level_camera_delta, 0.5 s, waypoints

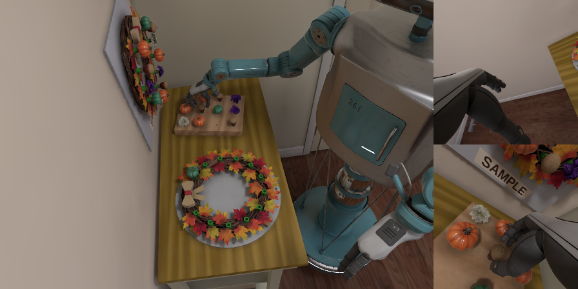R -171 962 973, 1 100 0, -97 1 26, 42, tips 15 18 124, 21 75 125, 4 76 126. L 244 689 213, 0 100 0, 83 0 56, 96, tips 15 12 123, 21 -106 124, 4 -106 125. Base. Camera 1046, -8 79 61, 99 10 0

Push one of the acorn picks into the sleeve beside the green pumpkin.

R501508499500500500486t500507500i500493500m500492500 B500500500
